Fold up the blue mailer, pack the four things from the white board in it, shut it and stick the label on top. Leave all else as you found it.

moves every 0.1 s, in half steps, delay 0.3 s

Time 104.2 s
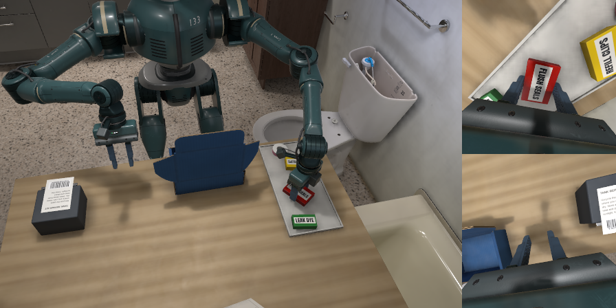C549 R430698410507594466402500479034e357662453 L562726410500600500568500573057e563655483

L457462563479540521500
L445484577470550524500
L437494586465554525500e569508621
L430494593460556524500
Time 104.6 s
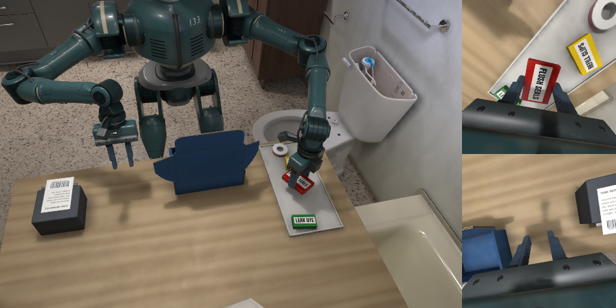C549 R430698409507594467402500479034e357662453 L559713414494600495576508565056e571648491

L417490587463554518500
L408488571469546507500
L398484540487530497500
L392480511505514486500
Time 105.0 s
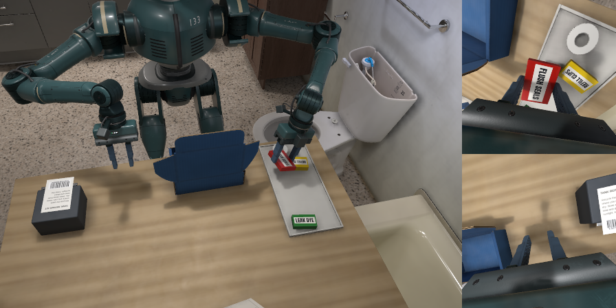C549 R430698410507594467402500479034e357662453 L546710432473593476590533527056e586650516

L394478484520500478500e450460378
L399476466531490471500
L407482457534484468500
L411490458532482467500
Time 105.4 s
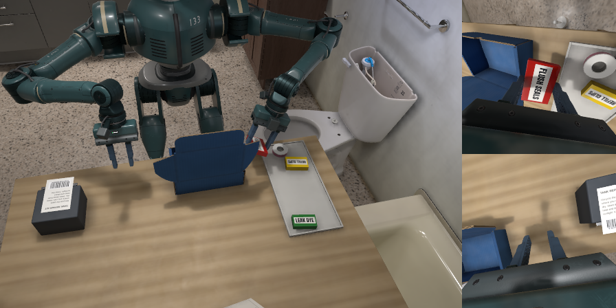C549 R430698410507594466402500479034e357662453 L526707442468591473594533501056e587650518

L432516469522486472500
L456546480512492484500
L481568491505496494500
L494574498501498499500
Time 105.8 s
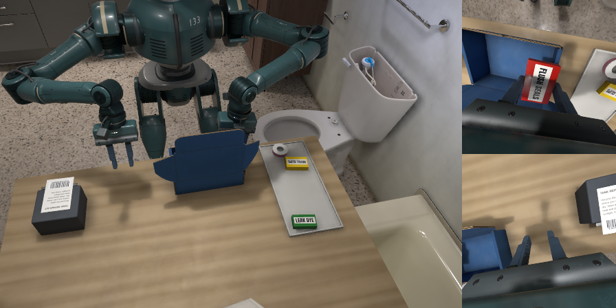C549 R430698410507594466402500479034e357662453 L505703434492599494598509517056e566640487

L499572501e494530492
L499564501e491522492
L500550500e493520493
L500538500e497520497
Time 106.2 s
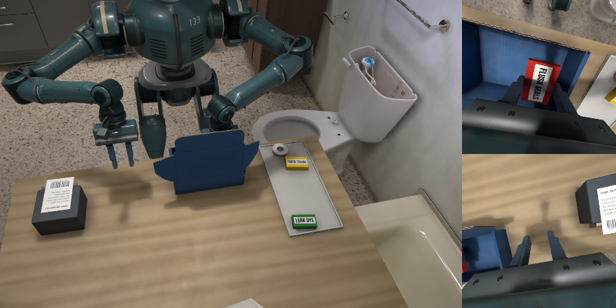C549 R430698410507594466402500479034e357662453 L499715431500600500598500521056e556645478

L500522500e497512497
Le499506499
hold
hold
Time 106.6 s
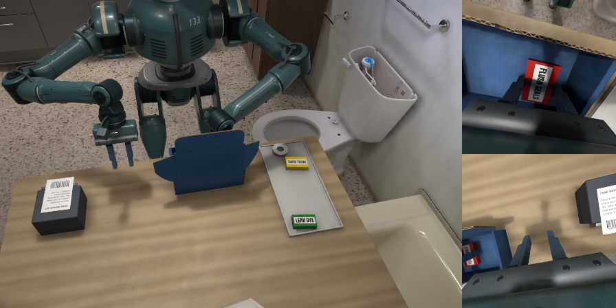C549 R430698409507594466402500479034e357662453 L499727431500600500598500521056e555650477

L501506501500500500513
hold
L500504500
hold
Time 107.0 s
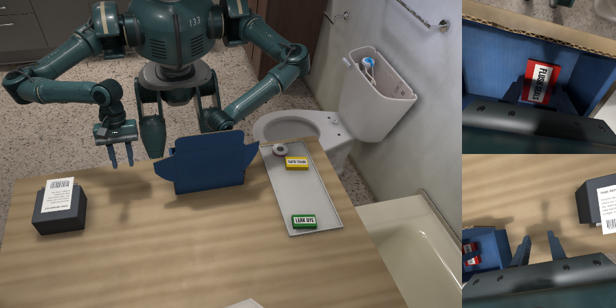C549 R430698410507594466402500479034e357662453 L499727431500600500598500521056e555650477

L500488500
L500454500
L500422500
L500408500
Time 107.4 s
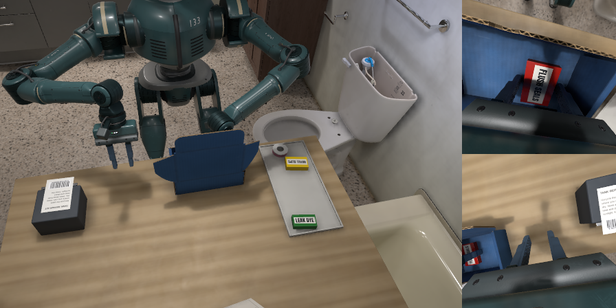C549 R430698410507594466402500479034e357662453 L499728431500600500598500521069e555650477

L507410501500492497500
L530424508494472489500
L553448518485452481500
L572482527476436476500
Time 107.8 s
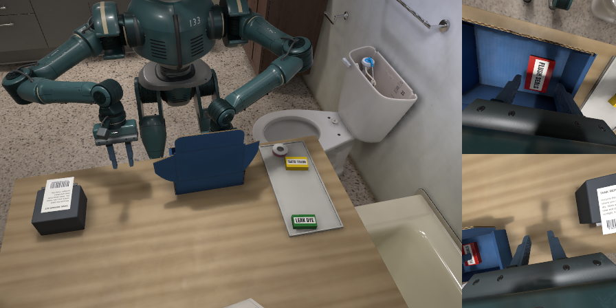C549 R430698410507594466402500479034e357662453 L499714432500600499598500521069e556644479

L581508529470426473500
L584518529465424477500
L590518529461424481500e530488532
L598520528461426490500
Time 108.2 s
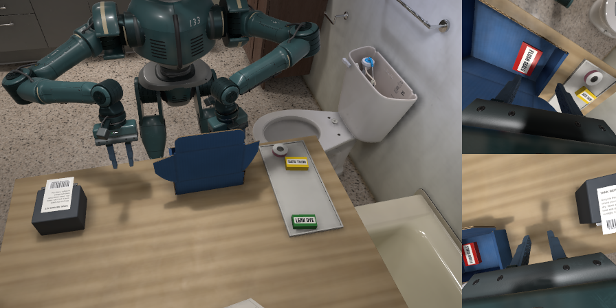C549 R430698410507594466402500479034e357662453 L509703435514599491586493551069e561635484

L606518522467430500500
L613516512483440519500
L612510501502452537500
L610504491518464548500
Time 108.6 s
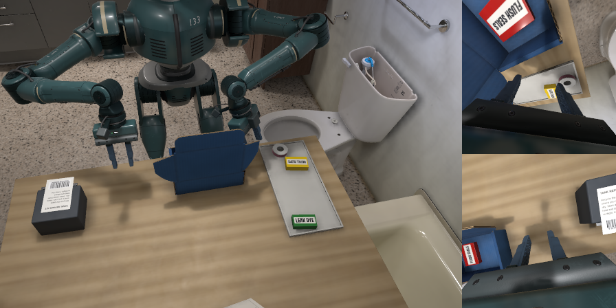C549 R430698410507594466402500479034e357662453 L529707441535591479544504590069e569633492

L597508487524476551500
L570528490519486539500
L541542493511492523500
L517528496
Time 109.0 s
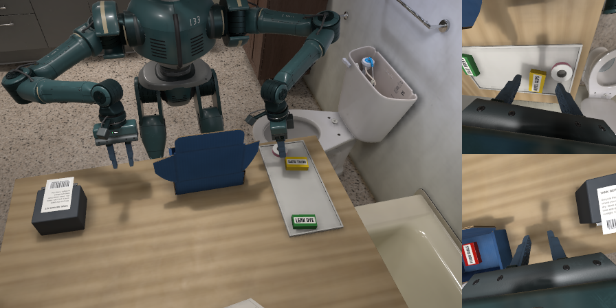C549 R430698410507594466402500479034e357662453 L553709441520598490506509599069e582639509

L504508498
hold
hold
hold
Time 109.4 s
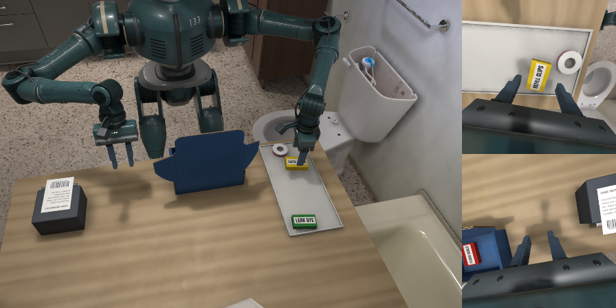C549 R430698409507594467402500479034e357662453 L563715439499600500498500600069e583644511

L501518499500502500495
L504534496500504500500
L504538498500502500495
L501532499e497504492
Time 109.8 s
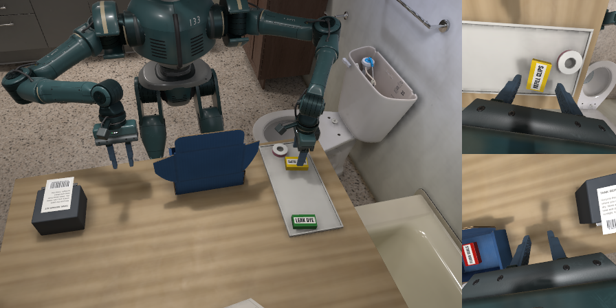C549 R430698410507594466402500479034e357662453 L563715439500600500498500600068e583644511

L500530500500500500495
L500526500
L501518501500500500495
hold
